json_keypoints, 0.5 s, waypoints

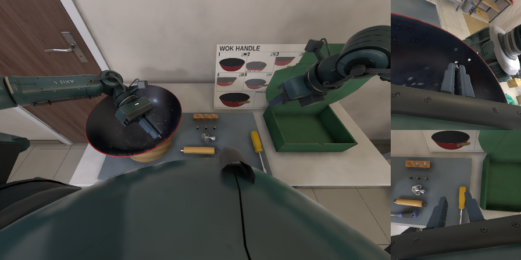R 469 -172 1056, 37 19 -91, 46 -89 0, 34. L 327 196 974, -40 -75 -53, -90 23 36, 7. Base. Head 12 55. Camera 100 15 1365, 56 12 -82, 21 -98 0
{"right": {"points": [424.4, -194.8, 1164.5, 456.8, -148.1, 1055.4, 481.6, -195.8, 1055.7]}, "left": {"points": [375.0, 285.2, 1038.3, 314.5, 198.8, 979.4, 339.1, 192.6, 969.5]}, "base": [0.0, 0.0, 0.000], "head": [0.210, 0.961]}

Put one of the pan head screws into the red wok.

{"right": {"points": [425.4, -194.9, 1164.4, 457.0, -148.1, 1055.2, 481.5, -195.8, 1055.0]}, "left": {"points": [372.0, 276.8, 1033.3, 314.0, 190.1, 973.0, 332.1, 185.4, 965.8]}, "base": [-0.1, -0.1, 0.000]}
